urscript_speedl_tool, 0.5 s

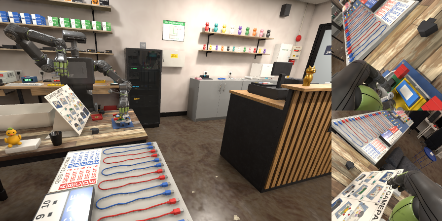R -710 137 1131, 0 100 0, 41 0 -91, 96, tips 15 -12 123, 21 106 124, 4 106 125, -13 107 122, -28 104 102. L -318 435 1118, 0 100 1, -19 -1 98, 6, tips 14 -32 124, 17 -62 125, 7 -44 70, -10 -40 62, -21 -40 56. Base. Camera 1244, 1 32 95, 100 -4 0

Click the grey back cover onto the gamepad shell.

speedl(in_tool([0.000, 0.000, 0.000, 0.00, 0.00, 0.00]), a=5) # right
rq_move(0) # right
set_thumb([0.000, 0.000, 0.000]) # right
set_index([0.000, 0.000, 0.000]) # right
set_middle([0.000, 0.000, 0.000]) # right
set_ring([0.000, 0.000, 0.000]) # right
set_little([0.000, 0.000, 0.000]) # right
speedl(in_tool([0.057, 0.062, -0.058, 0.00, 0.01, -0.20]), a=5) # left
rq_move(255) # left
set_thumb([0.002, -0.014, 0.002]) # left
set_index([-0.004, -0.005, 0.001]) # left
set_middle([0.000, 0.002, 0.009]) # left
set_ring([0.000, 0.000, 0.008]) # left
set_little([-0.001, 0.002, 0.008]) # left
set_base([0.000, 0.000, 0.000])
